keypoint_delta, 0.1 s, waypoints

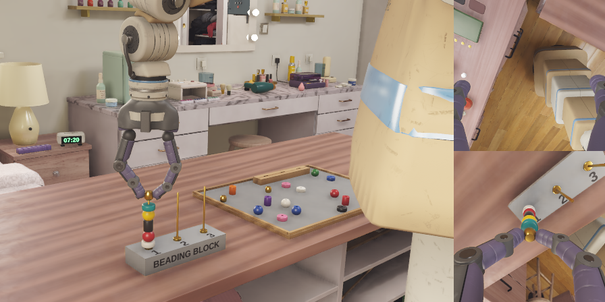R -114 279 823, 0 100 0, 100 0 1, 10, tips 0 -13 146, 0 14 146. L -259 103 442, 0 100 0, 35 0 94, 126, tips 0 75 146, 0 -74 147. Base. Camera 410, 1 25 97, 100 -4 0

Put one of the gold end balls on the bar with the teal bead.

R500504500510500500489500500t500504498i500492498 L500500501500500499500500499 B500500500
